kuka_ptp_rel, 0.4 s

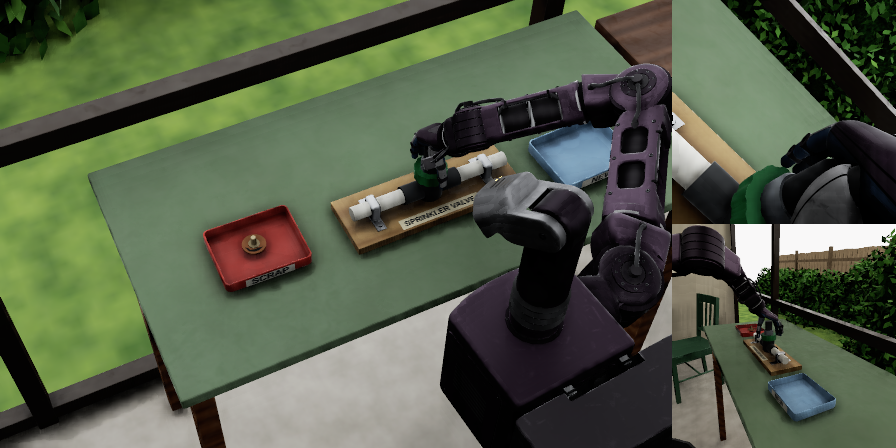R joints 107 49 -125 108 54 -51 78, 543 -192 90, -1 -1 -100, 100 -2 -1, 73, tips 13 -4 105, 17 82 105, 3 82 105, -10 82 102, -23 82 89. Torso joints 666. Base. Camera -408 508 1388, 55 -30 -78, -49 -87 -2

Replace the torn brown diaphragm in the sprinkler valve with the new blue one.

PTP_REL {A1 -0.18, A2 2.45, A3 -0.41, A4 -9.35, A5 36.72, A6 15.65, A7 -62.64}
GRIP(72.1)
SET_thumb({thumb_x 0.1, thumb_y 1.0, thumb_z 0.1})
SET_torso({t1 -1.5})
